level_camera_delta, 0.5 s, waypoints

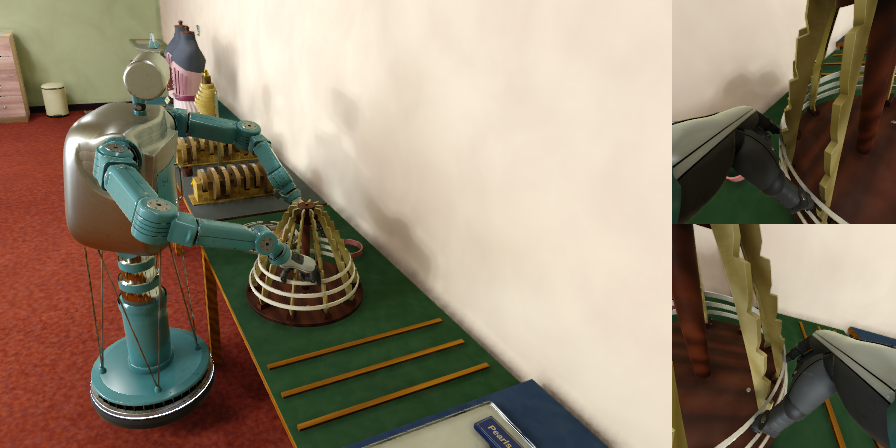R -65 818 1284, 1 94 34, 100 0 -1, 63, tips 16 -8 122, 16 95 126, 6 43 74. L -64 819 1578, -1 94 -34, -100 0 1, 69, tips 13 9 122, 15 -106 123, 6 -43 75. Base. Camera 950, 2 44 90, 100 -4 0

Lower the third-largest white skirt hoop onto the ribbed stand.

R497496492500500500498t503501501i501497501m500501500 L499497511500499500497t505499501i500500500m500500500 B500500500
